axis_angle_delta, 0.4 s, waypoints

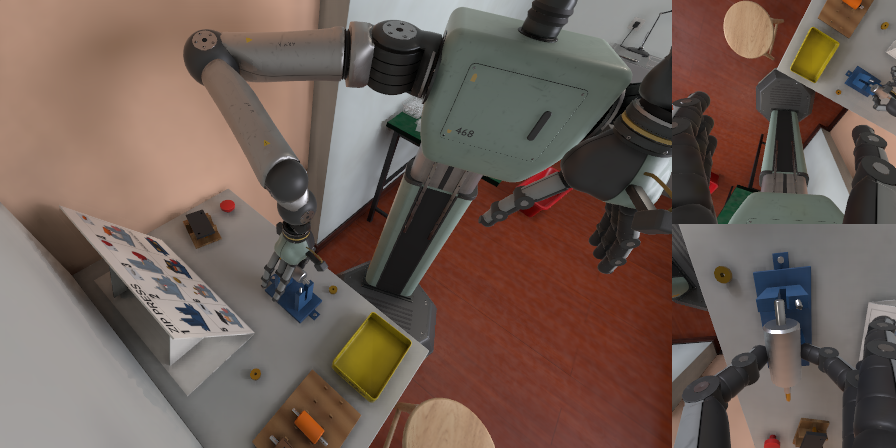R 343 -328 881, -1 1 -100, 91 -42 -1, 26, tips 0 -23 144, 23 84 143, 0 21 146, -23 78 144. L 408 39 1276, 0 0 -100, 0 -100 0, 126, tips 0 76 145, 23 -74 147, 0 -74 147, -23 -74 147. Base. Camera 746 -194 1560, -65 -9 -75, -28 95 13

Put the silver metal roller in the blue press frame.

right position: 0.1 0.0 -2.5; rotation: -0.47 -0.03 0.88 0.8; gripper: 1.1; thumb: 0.0 1.8 -0.7; index: 0.0 0.6 -0.4; middle: 0.0 -2.5 -1.0; ring: 0.0 0.0 0.0
left position: 0.1 0.0 0.0
base: 0.0 0.0 0.0
